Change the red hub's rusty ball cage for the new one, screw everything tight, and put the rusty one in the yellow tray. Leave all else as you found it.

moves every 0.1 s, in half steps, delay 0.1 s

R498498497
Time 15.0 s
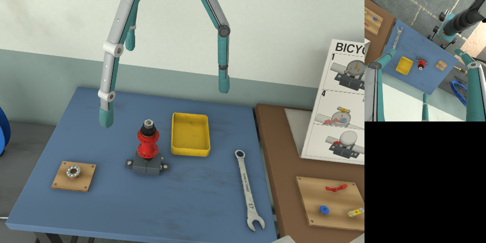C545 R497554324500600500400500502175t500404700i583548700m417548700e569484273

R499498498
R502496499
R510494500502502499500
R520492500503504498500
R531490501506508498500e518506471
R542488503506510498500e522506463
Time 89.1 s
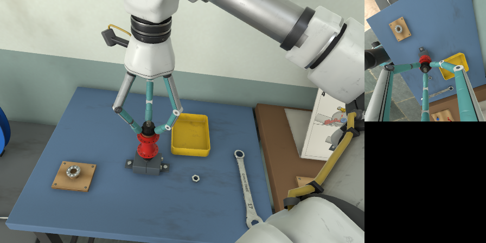C545 R493598343500600500589500545030t500479699i519510700m482511699e572544309

R499498498500654500500
R497498500500654500500e504490495
R496498498500654500500
R498498497500654500500
R498498497500654500500
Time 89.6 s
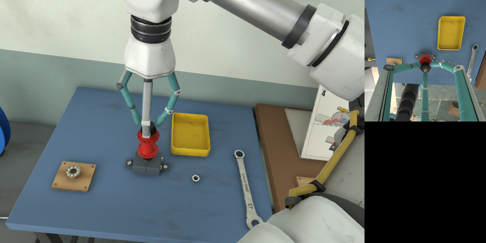C545 R493598344500600500581500441030t500479699i519510700m482510699e573542308

R499498498500656500500
R499498498500656500500
R499498498500654500500e504490495
R499498498499654498500
R498496497499654498500
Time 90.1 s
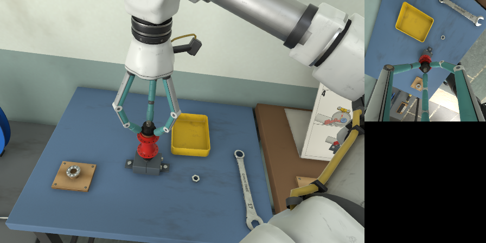C545 R493598343500600500484500401030t500479699i519510700m482510699e573542308

R496496498500654500500
R496498498500654500500
R498498497500654500500e507492492
R499498498500650500500
R499498498500628500500
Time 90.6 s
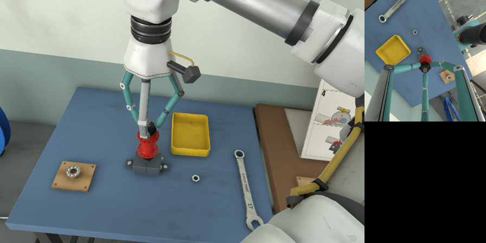C545 R493598343500600500405500468030t500479699i519510700m482510699e573540308

R498498497500600500500
R498498497500562500500
hold
hold
hold
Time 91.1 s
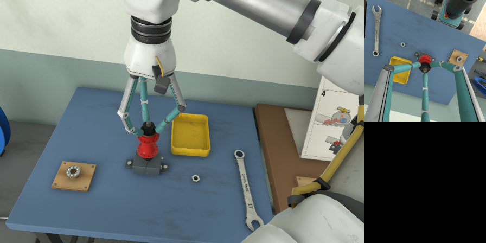C545 R493598343500600500403500524030t500479699i519510700m482510699e573538307

R497498500
hold
R497498500500498500500t500505500i494497499m503498500
R499498498500492500500
R499498498500476500500m503498501
R499498498500450500500t500499500i500501500m503499501
R497498500500420500500t500499500m504498500e505504496
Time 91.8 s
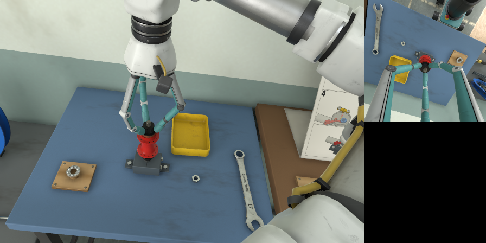C545 R493598343500600500401500517022t500482700i514509699m484509699e573539307

R496498498500386500500i500499500m505497500
R498496497502364499500t500505499i495496498m505497498
R498496497502352499500t500510497i488492496m511494495
R499496496502348499500t500515495i482489493m518492492e505510496
R498496497500346500500t500515495i481488492m520491492
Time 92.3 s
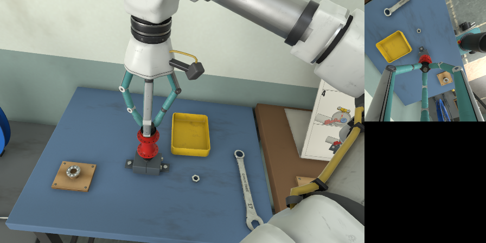C545 R493598344500600500422500438019t500483699i513509699m486506699e573540308

R498496497500346500500i482487492
R499496498500346500500e505508496
R499496498502346499500
R499496498502346499500
R499496498502346499500
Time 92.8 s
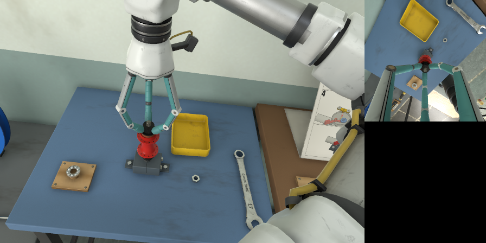C545 R493598343500600500520500402018t500484699i513509699m487506699e573541308

R499496498500346500500e505508496
R497496500500344500500
R497496500500344500500
R497496500500346500500
R497496500500346500500e505508496
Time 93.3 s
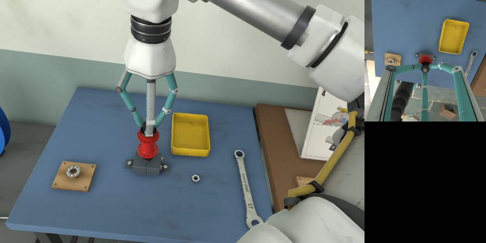C545 R494598343500600500593500462018t500484699i513510699m487506699e573543309

R497496500500346500500
R496496498500346500500
R496496498500346500500i483486492m520492492e505506496
R496496498500346500500
R496496498500344500500
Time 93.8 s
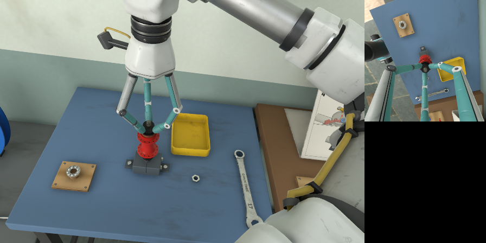C545 R494598343500600500569500573018t500484699i513509699m487506699e572544309

R496496498500344500500
R496496498500344500500e505508496
R496496498500346500500
R496496498500360500500
R495496496500384500500
